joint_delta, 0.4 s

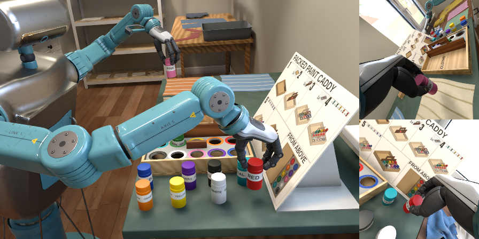R joints 103 19 -61 52 67 -70 16, 758 -138 108, -4 14 -99, 96 27 0, 29, tips 15 22 124, 21 66 125, 4 67 125. L joints 135 97 -84 118 111 -73 -12, 457 382 211, 20 -8 -98, -79 58 -20, 30, tips 15 -23 124, 21 -67 126, 4 -68 125. Torso joints 137. Base. Camera 719 -767 518, -19 89 -42, 98 17 -7

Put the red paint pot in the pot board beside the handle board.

R549462508484491455533485t501516496i500492497m500495498 L500500500500500500500485t501483496i500511496m500506498
